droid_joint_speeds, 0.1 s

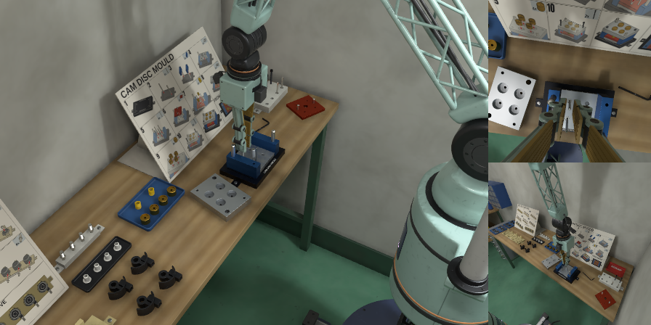R joints 5 41 125 0 14 -4, 646 -49 92, 0 0 -100, 0 -100 0, 14. Torso joints 162. Camera 54 994 1122, 36 -64 -68, -87 -50 1

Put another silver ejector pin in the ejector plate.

[0.00, -0.08, 0.00, 0.00, 0.07, 0.00, 0.92, 0.000]
